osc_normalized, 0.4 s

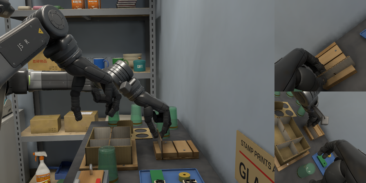R 463 -158 173, 0 0 -100, 87 49 -1, 62, tips 15 9 124, 24 87 126, 6 87 125, -10 40 66, -21 39 59. L 635 32 56, 9 0 -100, -100 -1 -9, 1, tips 15 -37 125, 24 -53 125, 6 -53 126, -10 -40 66, -21 -39 60. Base. Camera 551 -802 328, 2 99 -16, 100 -3 -2

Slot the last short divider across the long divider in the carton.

[0.127, -0.015, -0.298, 0.006, 0.006, 0.359, -0.29, 0.000, -0.047, 0.000, 0.000, 0.010, 0.000, 0.000, 0.002, 0.000, 0.000, -0.006, 0.006, 0.000, 0.000, 0.006, -0.010, -0.005, 0.229, -0.012, -0.010, -0.152, 1.00, 0.006, -0.086, -0.032, -0.011, 0.049, -0.019, 0.001, 0.041, -0.021, 0.000, -0.004, -0.025, 0.005, -0.004, -0.030, 0.000, 0.000, 0.000]
